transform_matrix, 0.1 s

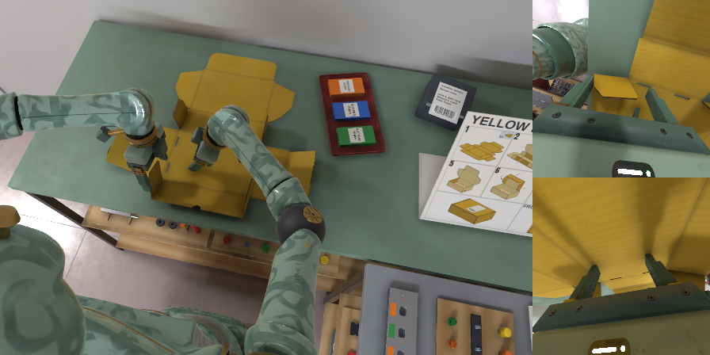R 561 39 18, 2 50 -87, -100 3 0, 80. L 470 117 62, -22 -3 -97, 97 -2 -22, 92. Base. Camera 145 -229 903, 40 8 -92, 20 -98 0
right matrix: -0.028 -0.999 0.016 0.561 -0.866 0.032 0.499 0.039 -0.499 0.000 -0.867 0.018; gripper: 0.080
left matrix: 0.009 0.974 -0.225 0.470 0.999 -0.017 -0.034 0.117 -0.037 -0.224 -0.974 0.062; gripper: 0.092
base: 0.000 0.000 0.000

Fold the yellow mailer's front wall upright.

right matrix: -0.031 -0.999 0.005 0.560 -0.872 0.030 0.489 0.039 -0.488 0.011 -0.873 0.007
left matrix: 0.010 0.983 -0.183 0.490 0.999 -0.018 -0.040 0.116 -0.043 -0.182 -0.982 0.073; gripper: 0.090
base: 0.000 0.000 -0.001
